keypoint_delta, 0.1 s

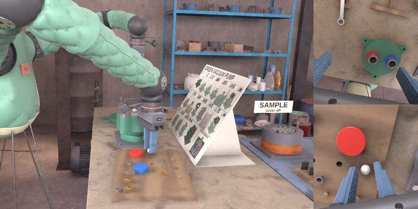R -10 358 971, 0 100 -1, -45 0 89, 28. L -83 184 1453, 0 100 0, 17 0 -99, 110. Camera 389, 1 22 98, 100 -3 0

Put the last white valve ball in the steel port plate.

R499500500493500515508500484 L500500500
